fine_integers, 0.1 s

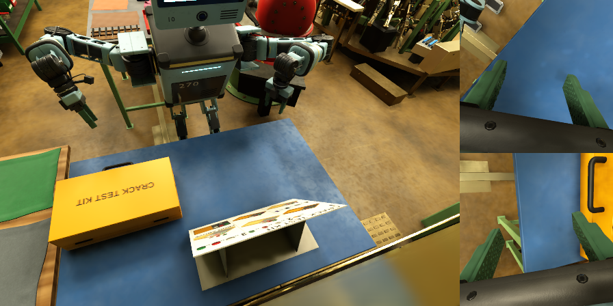R 266 -456 174, 37 28 -88, 90 14 42, 80. L 349 282 141, -1 0 -100, 87 49 0, 67. Base. Camera 1005 -205 812, -55 25 -80, 33 94 6
26624,-45596,17381,18616,22828,7113,7981,34861,28162,14075,-15852,-27061,35,6669,0,0,0

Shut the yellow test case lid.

27013,-45592,17271,18648,22862,7078,7981,35251,28133,13937,-15829,-27023,76,6669,259,-1,-1
